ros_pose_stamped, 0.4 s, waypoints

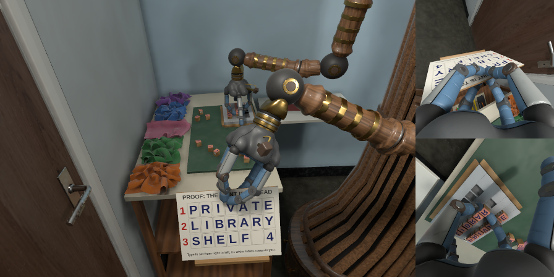R 536 -371 838, 0 1 -100, 100 7 0, 19, tips 0 -19 179, 137 0 164, 0 19 179, -137 0 165. L 588 402 1028, 48 43 -76, 58 49 65, 4, tips 0 12 176, 11 0 175, 0 -12 176, -11 -1 176. Base. Camera 575 835 1484, 9 -83 -55, -100 -6 -8
right_pose: {position: {x: 0.5358, y: -0.3708, z: 0.8378}, orientation: {x: -0.683, y: -0.731, z: -0.004, w: 0.005}}
right_gripper: {position: 0.0191}
right_thumb: {thumb_x: 0.0000, thumb_y: -0.0193, thumb_z: 0.1788}
right_index: {index_x: 0.1372, index_y: 0.0000, index_z: 0.1643}
right_middle: {middle_x: -0.0002, middle_y: 0.0194, middle_z: 0.1787}
right_ring: {ring_x: -0.1372, ring_y: 0.0000, ring_z: 0.1646}
left_pose: {position: {x: 0.5877, y: 0.4021, z: 1.0281}, orientation: {x: 0.393, y: 0.853, z: 0.317, w: 0.135}}
left_gripper: {position: 0.0040}
left_thumb: {thumb_x: 0.0000, thumb_y: 0.0119, thumb_z: 0.1756}
left_index: {index_x: 0.0110, index_y: 0.0001, index_z: 0.1754}
left_middle: {middle_x: -0.0003, middle_y: -0.0117, middle_z: 0.1757}
left_ring: {ring_x: -0.0109, ring_y: -0.0007, ring_z: 0.1756}
base: {forward: 0.0000, left: 0.0000, turn_left: 0.000}

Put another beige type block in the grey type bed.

right_pose: {position: {x: 0.5356, y: -0.3711, z: 0.8380}, orientation: {x: -0.683, y: -0.731, z: -0.004, w: 0.005}}
right_gripper: {position: 0.0228}
right_thumb: {thumb_x: 0.0000, thumb_y: -0.0220, thumb_z: 0.1790}
right_index: {index_x: 0.1378, index_y: 0.0000, index_z: 0.1637}
right_middle: {middle_x: -0.0002, middle_y: 0.0206, middle_z: 0.1787}
right_ring: {ring_x: -0.1372, ring_y: 0.0000, ring_z: 0.1645}
left_pose: {position: {x: 0.5875, y: 0.4020, z: 1.0287}, orientation: {x: 0.392, y: 0.855, z: 0.312, w: 0.137}}
left_gripper: {position: 0.0000}
left_thumb: {thumb_x: -0.0050, thumb_y: -0.0091, thumb_z: 0.1604}
left_index: {index_x: -0.0230, index_y: -0.0181, index_z: 0.1454}
left_middle: {middle_x: 0.0167, middle_y: 0.0263, middle_z: 0.1416}
left_ring: {ring_x: 0.0231, ring_y: 0.0153, ring_z: 0.1466}
base: {forward: -0.0001, left: 0.0005, turn_left: 0.001}
